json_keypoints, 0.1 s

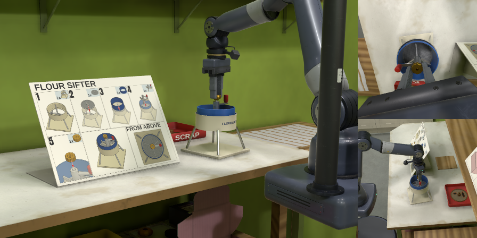R 513 99 198, 0 0 -100, -46 89 0, 28. Base. Camera -968 1071 408, 86 -48 -16, -49 -87 1
{"arm": {"points": [513.2, 99.2, 318.1, 524.5, 77.1, 198.2, 502.2, 120.0, 198.0]}, "base": [0.0, 0.0, 0.000]}

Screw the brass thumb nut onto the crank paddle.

{"arm": {"points": [513.3, 99.2, 317.5, 528.1, 70.3, 197.7, 498.9, 126.5, 197.4]}}
